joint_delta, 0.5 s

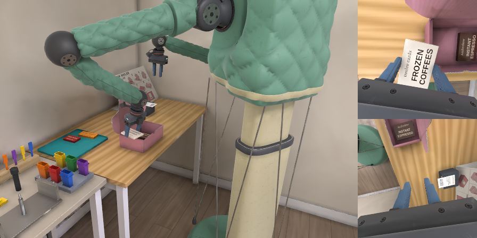R joints 53 10 -69 103 53 -106 -46, 634 176 362, 4 3 -100, 81 58 5, 31. L joints 5 81 -62 130 20 -57 93, 368 450 139, 24 10 -97, 37 -93 0, 69. Torso joints 945. Base. Camera -906 921 798, 79 -47 -39, -50 -87 3

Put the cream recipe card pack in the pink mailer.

R500500499501499500501500 L564351533447550345552497 B500500500
